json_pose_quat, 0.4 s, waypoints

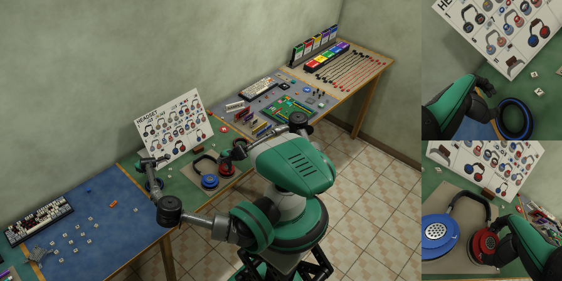R 474 -107 48, 0 1 -100, 95 -31 0, 52, tips 14 11 124, 24 77 125, 6 79 125, -10 43 56, -22 42 51. L 698 230 62, 0 0 -100, -96 26 0, 30, tips 15 -25 124, 23 -69 125, 7 -69 126, -10 -40 66, -21 -39 60. Base. Camera -373 787 1426, 53 -49 -70, -68 -73 0
{"right": {"position": [0.474, -0.107, 0.048], "rotation": [0.005, -0.810, -0.587, -0.005], "gripper": 0.052, "thumb": [0.014, 0.011, 0.124], "index": [0.024, 0.077, 0.125], "middle": [0.006, 0.079, 0.125], "ring": [-0.010, 0.043, 0.056], "little": [-0.022, 0.042, 0.051]}, "left": {"position": [0.698, 0.230, 0.062], "rotation": [0.000, 0.607, -0.795, 0.002], "gripper": 0.030, "thumb": [0.015, -0.025, 0.124], "index": [0.023, -0.069, 0.125], "middle": [0.007, -0.069, 0.126], "ring": [-0.010, -0.040, 0.066], "little": [-0.021, -0.039, 0.060]}, "base": [0.000, 0.000, 0.000]}

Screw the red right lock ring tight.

{"right": {"position": [0.476, -0.108, 0.046], "rotation": [0.002, -0.957, -0.291, -0.008], "gripper": 0.037, "thumb": [0.017, 0.021, 0.123], "index": [0.023, 0.074, 0.125], "middle": [0.006, 0.075, 0.124], "ring": [-0.010, 0.042, 0.056], "little": [-0.021, 0.042, 0.051]}, "left": {"rotation": [0.003, 0.601, -0.799, 0.003], "gripper": 0.029, "index": [0.024, -0.069, 0.125], "middle": [0.007, -0.069, 0.125], "ring": [-0.011, -0.040, 0.066]}}
